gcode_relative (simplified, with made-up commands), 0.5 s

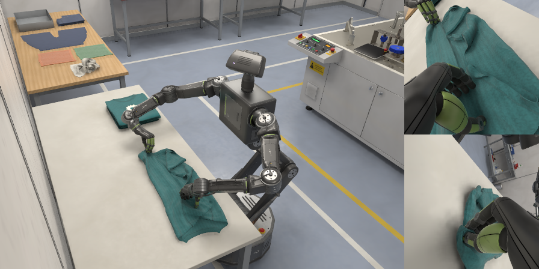R 502 -224 24, 16 43 -89, -83 54 12, 0, tips 18 44 125, 22 59 128, 5 50 127, -13 47 122, -27 49 109. L 449 239 19, 0 -1 -100, 1 100 -1, 50, tips 15 -14 124, 21 -79 125, 4 -79 125, -13 -80 121, -27 -82 109. Base. Camera 991 1309 1274, -39 -71 -58, -89 46 2

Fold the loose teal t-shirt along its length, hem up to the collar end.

T1 G91 G1 X-0.6 Y-2.0 Z0.3 A-0.6 B0.5 C0.0 S20.1
T1 M100 (thumb) -3.2 -36.4 8.8
T1 M100 (index) 1.2 24.9 3.8
T1 M100 (middle) -0.8 23.2 2.8
T1 M100 (ring) 1.0 15.9 -0.2
T1 M100 (little) -0.9 14.7 0.2
T2 G91 G1 X0.0 Y-0.3 Z0.1 A0.0 B0.0 C0.0 S53.0
T2 M100 (middle) 0.0 -0.4 1.0
